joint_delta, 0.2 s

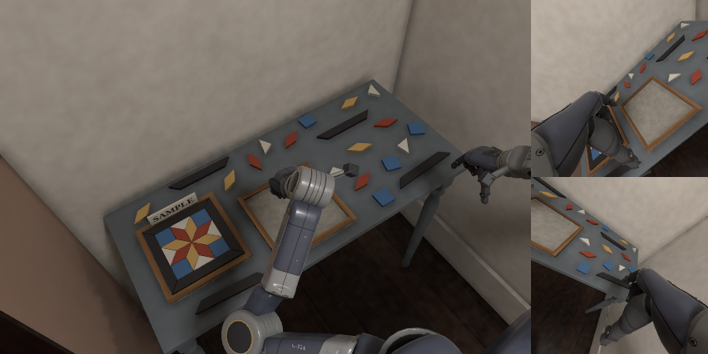R joints 63 62 -67 125 49 -97 41, 434 -232 222, 0 0 -100, 100 0 0, 72, tips 15 -12 123, 15 105 124, 6 43 74, -10 40 67, -22 39 60. L joints 41 72 -56 100 48 -98 38, 539 199 276, 0 0 -100, -100 0 0, 72, tips 15 12 123, 15 -105 124, 6 -43 74, -10 -40 66, -22 -39 59. Torso joints 608. Base. Camera 26 415 1133, 57 -17 -81, -38 -92 -8

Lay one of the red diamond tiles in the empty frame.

R499500500500500500500501t500500500i500500500m500500500r500500500l500500500 L500500500499500500500501t500500500i500500500m500500500r500500501l500500500 B536511510
